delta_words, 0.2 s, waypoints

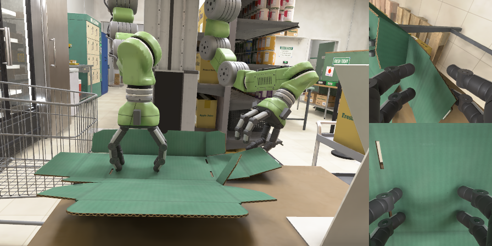R -96 235 605, 1 100 -1, 100 -1 7, 70, tips 18 -43 146, 18 43 147, -18 43 146, -18 -43 147. L 189 205 717, -60 74 -31, 66 67 33, 40, tips 18 28 147, 18 -28 147, -18 -28 147, -18 29 147. Base. Camera 253, 1 21 98, 100 -5 0

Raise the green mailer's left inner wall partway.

R left 2 down 9 away 2 tipaway 1 open 3t500500499i500503501m500500500r500493501 L left 45 up 71 near 5 tipaway 1 cw 5 close 1t501500500i500500500m500500500r500498500 B500500500
